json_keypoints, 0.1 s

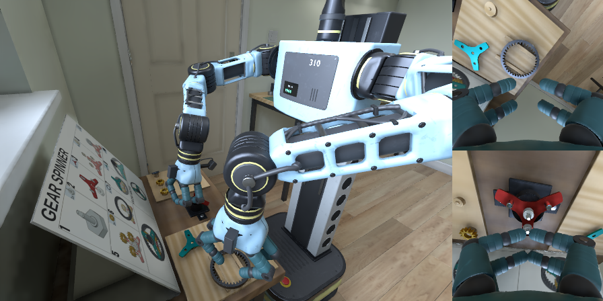R 527 19 38, 22 5 -97, -17 99 1, 3, tips 19 -9 110, 19 10 110, -19 7 107, -19 -7 108. L 504 268 86, 2 -7 -100, -57 82 -6, 29, tips 19 23 109, 19 -23 109, -19 -23 109, -19 23 109. Base. Camera 651 480 449, -44 -77 -46, -88 48 3
{"right": {"points": [500.2, 13.6, 155.2, 528.6, 8.2, 38.2, 524.7, 30.7, 38.5], "thumb": [18.6, -9.5, 109.6], "index": [18.6, 9.6, 109.5], "middle": [-18.6, 7.1, 107.5], "ring": [-18.6, -7.0, 107.7]}, "left": {"points": [502.4, 276.0, 205.4, 490.4, 288.3, 84.1, 518.3, 247.9, 87.2], "thumb": [18.5, 22.8, 108.9], "index": [18.6, -22.6, 109.4], "middle": [-18.6, -22.8, 108.9], "ring": [-18.6, 22.7, 109.0]}, "base": [0.0, 0.0, 0.000]}

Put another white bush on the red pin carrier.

{"right": {"points": [500.2, 13.6, 155.2, 529.5, 3.2, 38.2, 523.9, 35.7, 38.5], "thumb": [18.6, -15.1, 109.7], "index": [18.6, 15.2, 109.6], "middle": [-18.6, 13.1, 107.9], "ring": [-18.6, -13.1, 108.1]}, "left": {"points": [502.6, 276.0, 205.3, 490.5, 288.3, 84.0, 518.4, 247.8, 87.2], "thumb": [18.5, 23.0, 108.8], "index": [18.6, -23.2, 109.4], "middle": [-18.6, -22.5, 109.0], "ring": [-18.6, 23.1, 108.9]}, "base": [0.0, 0.1, 0.000]}
